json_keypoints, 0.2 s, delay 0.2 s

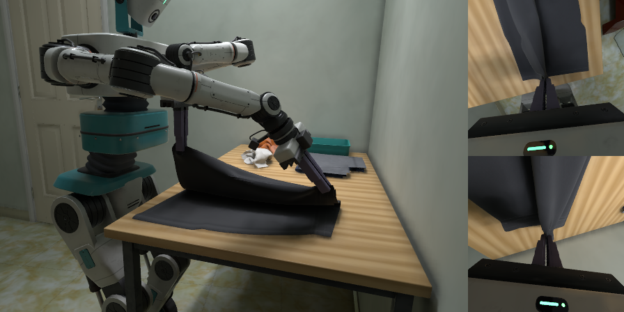R 686 -37 872, 57 30 -77, 6 92 40, 4. L 272 -48 943, 0 0 -100, -6 -100 0, 4. Base. Camera 740 -836 1120, -35 91 -22, 93 36 2
{"right": {"points": [617.9, -73.1, 964.7, 685.1, -48.5, 867.6, 686.5, -26.3, 877.2]}, "left": {"points": [272.6, -48.8, 1062.6, 271.4, -60.1, 942.5, 272.9, -36.4, 942.6]}, "base": [0.0, 0.0, 0.000]}

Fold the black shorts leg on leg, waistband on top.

{"right": {"points": [617.3, -96.4, 943.2, 684.7, -64.7, 848.5, 685.9, -45.5, 858.3]}, "left": {"points": [270.5, -84.7, 1025.5, 269.6, -94.7, 905.5, 270.9, -74.7, 905.5]}}
